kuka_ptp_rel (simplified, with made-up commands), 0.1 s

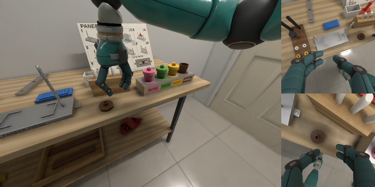R joints 64 36 -49 98 64 -100 131, 465 -93 80, 7 3 -100, 40 -92 0, 40, tips 0 -29 145, 12 28 146, -12 28 146. L joints 66 83 -44 126 -96 77 -54, 437 250 233, 37 -16 -91, -40 -92 -1, 24, tips 0 21 145, 12 -20 147, -12 -20 146. Torso joints 483. Base. Head -27 36. Camera 186 -40 255, 72 -37 -59, -46 -89 0

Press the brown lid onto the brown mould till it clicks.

R: PTP_REL {A1 1.18, A2 -3.10, A3 -1.09, A4 -4.26, A5 -0.34, A6 0.11, A7 -0.59}
R: GRIP(40.9)
L: GRIP(23.9)
